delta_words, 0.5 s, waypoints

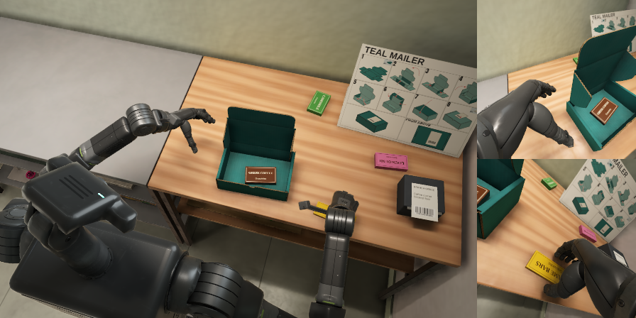R 258 1162 440, 1 100 0, 42 0 91, 64, tips 15 7 125, 21 86 126, 4 86 125, -13 87 121, -27 86 110. L -149 1026 653, 49 84 -22, -41 0 -91, 96, tips 15 12 123, 21 -106 124, 4 -106 125, -13 -107 121, -28 -104 102. Base. Camera 1969, -3 88 48, 100 4 0

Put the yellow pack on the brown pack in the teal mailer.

R down 11 tipaway 0 close 7t500504500i500496500m500495500r500495500l500500499 L right 0 tipaway 0t500500500i500500500m500500500r500501500l500500500 B500500500
